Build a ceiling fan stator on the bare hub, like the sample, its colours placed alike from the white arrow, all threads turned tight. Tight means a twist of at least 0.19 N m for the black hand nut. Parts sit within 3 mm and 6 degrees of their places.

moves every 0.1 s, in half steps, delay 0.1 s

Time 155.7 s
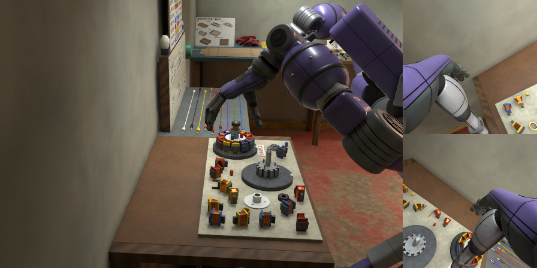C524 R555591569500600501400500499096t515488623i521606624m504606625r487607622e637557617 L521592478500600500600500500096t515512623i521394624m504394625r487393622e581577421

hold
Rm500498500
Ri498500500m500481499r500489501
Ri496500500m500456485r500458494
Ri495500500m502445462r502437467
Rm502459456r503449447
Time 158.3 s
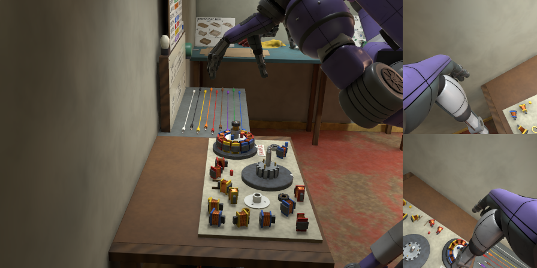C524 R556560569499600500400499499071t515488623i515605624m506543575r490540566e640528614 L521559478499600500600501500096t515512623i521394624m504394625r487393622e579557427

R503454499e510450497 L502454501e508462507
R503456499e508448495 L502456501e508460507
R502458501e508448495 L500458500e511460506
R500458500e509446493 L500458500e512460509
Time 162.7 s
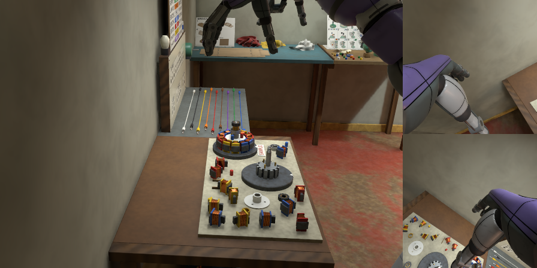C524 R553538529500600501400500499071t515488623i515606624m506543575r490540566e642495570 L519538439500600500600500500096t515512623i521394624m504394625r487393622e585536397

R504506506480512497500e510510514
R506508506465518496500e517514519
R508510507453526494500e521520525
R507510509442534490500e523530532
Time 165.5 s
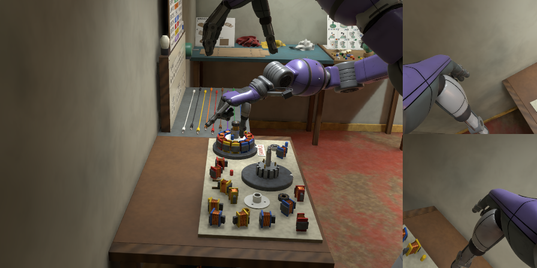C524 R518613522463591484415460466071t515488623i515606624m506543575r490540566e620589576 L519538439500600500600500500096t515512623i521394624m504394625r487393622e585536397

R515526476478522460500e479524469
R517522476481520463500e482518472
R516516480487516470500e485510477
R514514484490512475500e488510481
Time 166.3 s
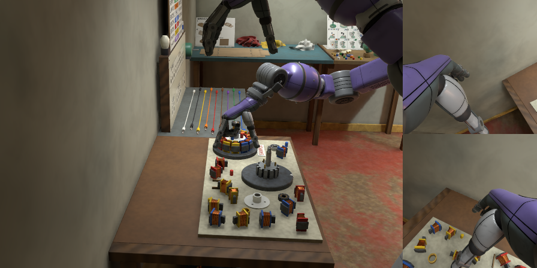C524 R525622513501594466400499496071t515488623i515606624m506543575r490540566e614595566 L519538439500600500600500500096t515512623i521394624m504394625r487393622e585536397

hold
hold
R500512500t500502501i500498501 L510510491
R500528500t500507501i500493501 L524520481
R501548498t500512501i500488501 L543534464e520530439
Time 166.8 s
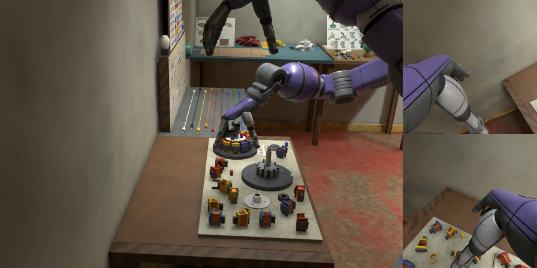C524 R525622513501594465400500496071t515488623i515605624m506543575r490540566e613595566 L520539438500600500600500500096t515512623i521394624m504394625r487393622e585537396

R500562500t500514501i500488500 L558546451e535528415
R500580500 L571558438e554528396
R500590500502502501500i500492500 L579566435e565534398
R500584500t500503498i500488500 L584568432
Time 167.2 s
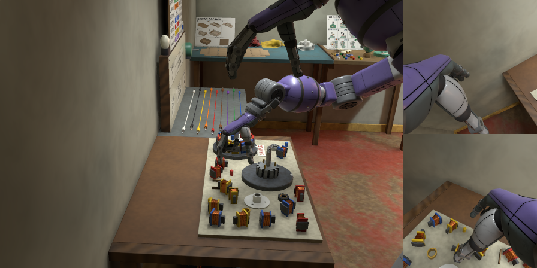C524 R525636513502594465400500496048t515504626i516590625m506543575r490540566e616599564 L531549428499600500600501500096t515512623i521394624m504394625r487393622e593544379

R502574501t500508499i500487500 L582570432
R500552500t500511500i500489500 L575560440
R500538500t500511500i500495500 L567554445
R500518500t500506500i500499500 L548540460
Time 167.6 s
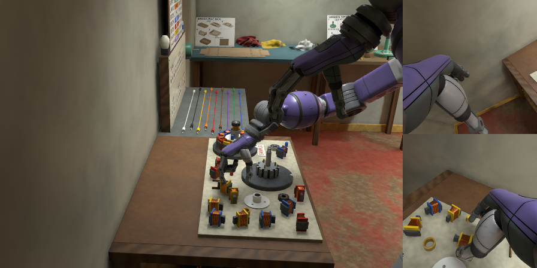C524 R525652513501594466400500496034t515511624i516576625m506543575r490540566e618604560 L549563415499600500600501500096t515512623i521394624m504394625r487393622e610552360

Rt500505500i500492499m500500499r500500499 L530524475
Rt500499500i500498500m500501500r500501500 L515512488
Rt500504500
Rt500508499i500494499m500500499
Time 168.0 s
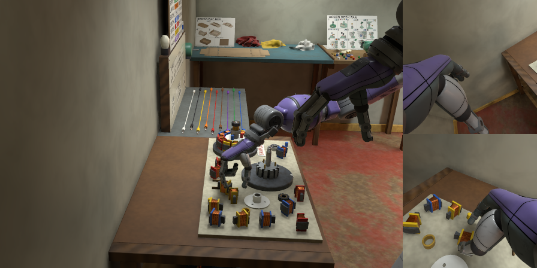C524 R525654513501594466400500497024t515518624i516571625m506543574r490540566e618605559 L556569408500600500600500500096t515512623i521394624m504394625r487393622e620555353

Rt501518497i501483496m500500497r500500497
R500502500t500502500i500498500m500500501r500499500 L500500500
R499512502t499501501i499500501m500500502
R499524502t499499501i499502502m500500502
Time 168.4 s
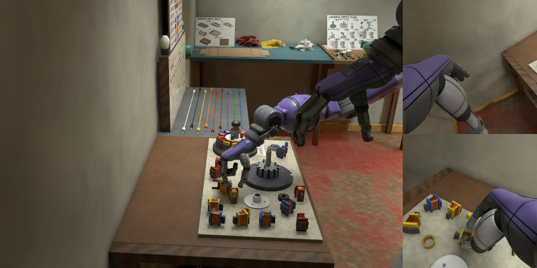C524 R525654513501594466400500497008t516530623i516561623m506544572r490541564e618605559 L556569408500600500600500500096t515512623i521394624m504394625r487393622e620555353

R500528500
R500524500t500505500i500496500
R500516500t500504500i500495500
R500508500t500504500
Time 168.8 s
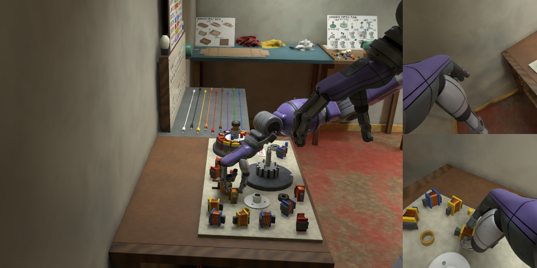C524 R525659513501594466400500496009t515529624i515563625m506543574r490540566e618606558 L556569408500600500600500500096t515512623i521394624m504394625r487393622e620555353

Rt500501499i500498499
Rt500507498i501493497m500500498r500501499
Rt501512497i502488496m500500497r500500497
Rt501514496i502487496m500500497
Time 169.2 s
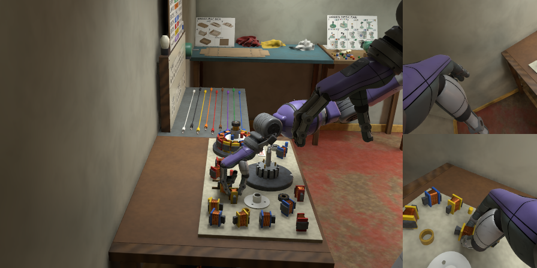C524 R525660513501594466400500497008t515530624i515562625m506544574r490540566e618606557 L556569408500600500600500500096t515512623i521394624m504394625r487393622e620555353

Rm500500497r500500497
Ri502487496m500500497r500500497
Rm500500497
Rm500500497r500501497
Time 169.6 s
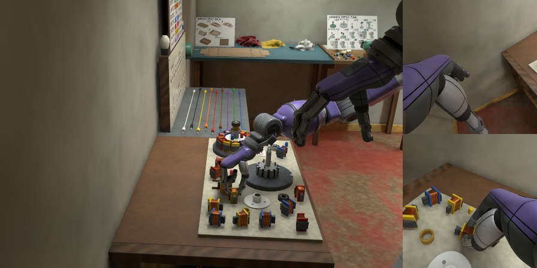C524 R525660513501594466400500497006t515531624i515561625m506544571r490540562e618606557 L556569408500600500600500500096t515512623i521394624m504394625r487393622e620555353

R500498500
R502484501500502500500m500500497r500501497
R506468500
R530454498500506500500m500500497r500501498
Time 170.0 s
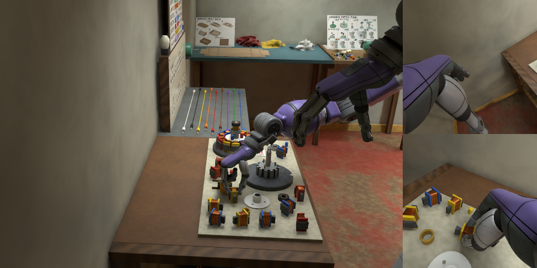C524 R525659513501594466400500497006t515531624i515561625m506544567r490541559e618606558 L556569408500600500600500500096t515512623i521394624m504394625r487393622e620555353

R558446500500512500500
R583444506500518500500m500501498r500501499
R598446516499522497500
R608450530499526497500
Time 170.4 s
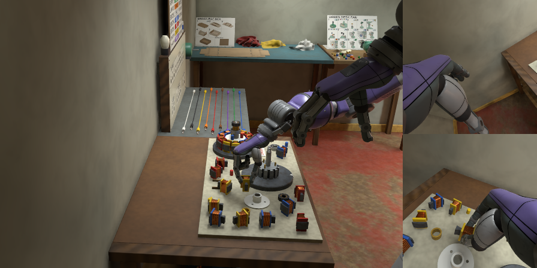C524 R536648514497594466400499506006t515532624i515561625m506544564r490542557e628606566 L556569408500600500600500500096t515512623i521394624m504394625r487393622e620555353

R605456546501528498500
R591464567501528498500
R578470585498530499500
R555480601498528499500
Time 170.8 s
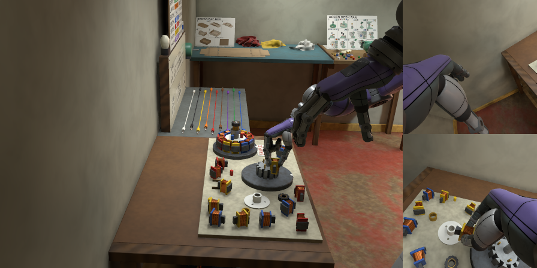C524 R555639522491594467403499524006t515532624i515561625m506545563r490543556e647599579 L556569408500600500600500500096t515512623i521394624m504394625r487393622e620555353

R537492615501528498500
R513508617501526498500e543432535
R496524611501524498500e527460518
R488542591501520498500e514494503
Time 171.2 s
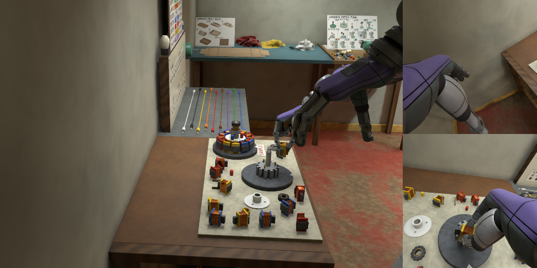C524 R566636547484594469411500546006t515532624i515561625m506545563r490543556e661584589 L556569408500600500600500500096t515512623i521394624m504394625r487393622e620555353

R489554560502514501500e506522489
R494552530502508501500
R497542509
R499524502
